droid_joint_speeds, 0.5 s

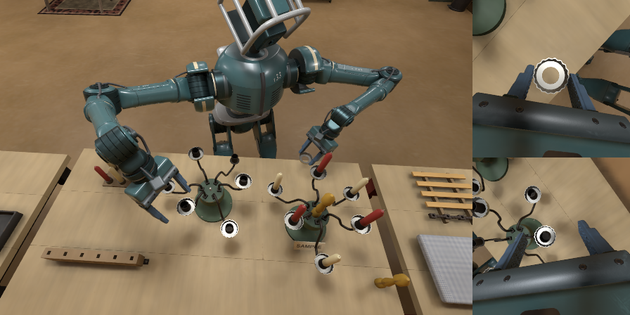R joints 134 67 -113 90 -63 85 -23, 485 -356 313, 30 31 -90, 72 -70 0, 85. L joints 88 68 -90 136 -87 65 -11, 333 153 116, 9 -41 -91, -98 -20 -1, 56. Torso joints 339. Base. Camera 734 -268 846, -54 16 -83, 27 96 1

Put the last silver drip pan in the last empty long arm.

[0.00, 0.00, 0.00, 0.01, 0.00, 0.00, 0.00, 0.23, 0.17, -1.01, 0.17, -0.10, 0.14, 0.08, 0.34, 0.57, 0.001, 0.000, 0.000, 0.000]
